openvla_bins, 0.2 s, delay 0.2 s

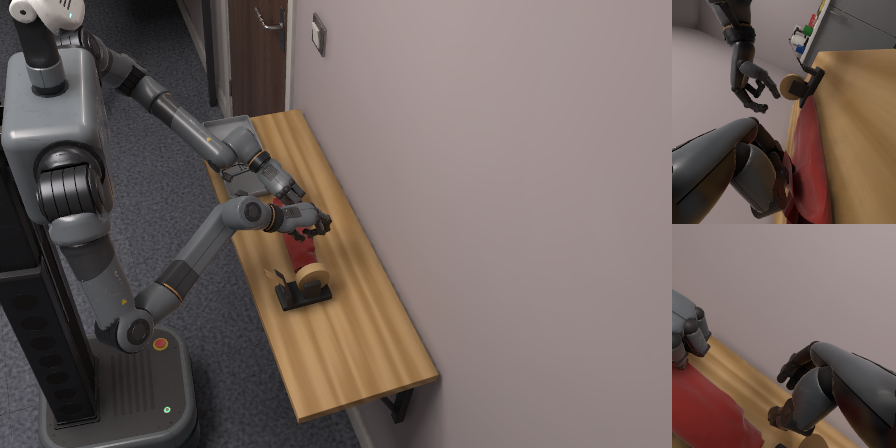R -61 20 1707, 28 53 80, 89 -46 0, 34, tips 17 21 124, 26 72 125, 6 72 125, -13 40 67. L -106 -45 1857, 56 61 57, -45 -35 82, 0, tips 23 -44 81, 23 -47 124, 6 -44 75, -13 -41 67. Base. Camera 2254, 7 -67 -74

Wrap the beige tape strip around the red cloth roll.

104 137 104 127 130 128 93 128 128 128 128 128 128 128 128 128 128 128 128 128 128 128 128 128 128 0 128 128 128 128 128 128 128 128 128 128 128 128 128 128 128
